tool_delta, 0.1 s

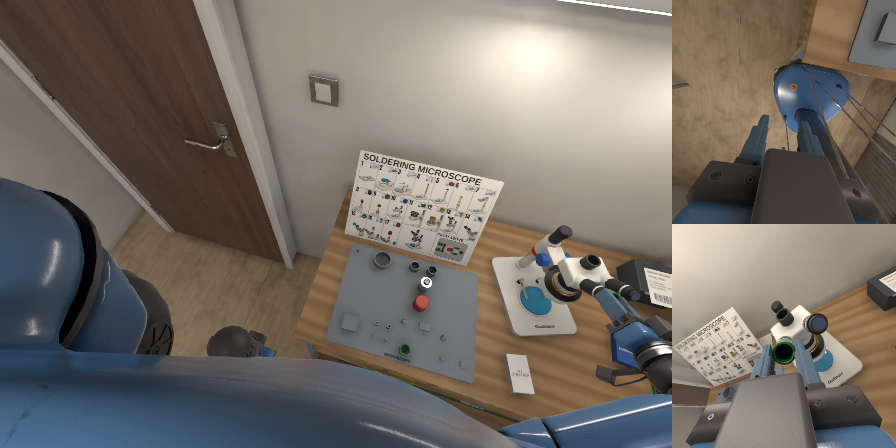R 582 633 195, 15 44 88, 88 35 -32, 31. L -180 794 102, 2 100 5, 95 0 -30, 42. Base. Camera 941, 0 86 52, 100 0 0

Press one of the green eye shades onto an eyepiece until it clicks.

R499500502500499500515 L501500500500500500500
